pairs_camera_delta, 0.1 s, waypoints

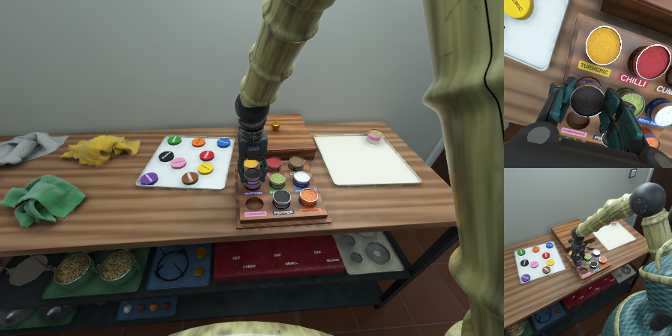R 1 17 712, 0 75 66, 100 -5 5, 51. Base. Head 1 41. Camera 1382, 0 -75 -66

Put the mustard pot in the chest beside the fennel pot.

position x=+0 y=+4 z=+3 rotation rx=-0.2 ry=+0.0 rz=+0.1 grip=-10 | base forward=+0 left=+0 turn_left=+0.0 | head pan=-0.4 tilt=-0.1
